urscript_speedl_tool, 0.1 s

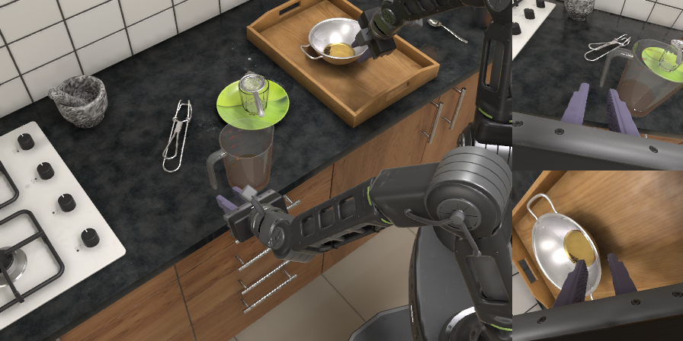R 237 1015 1199, -19 86 47, 33 51 -79, 32. L -88 990 717, -48 50 72, 83 0 55, 28. Camera 1115, -3 78 62, 100 3 0

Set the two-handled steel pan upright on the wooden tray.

speedl(in_tool([0.004, 0.018, -0.195, -0.26, -0.02, 0.04]), a=5) # right
rq_move(181) # right
speedl(in_tool([0.000, 0.000, 0.000, 0.00, 0.00, 0.00]), a=5) # left
rq_move(190) # left
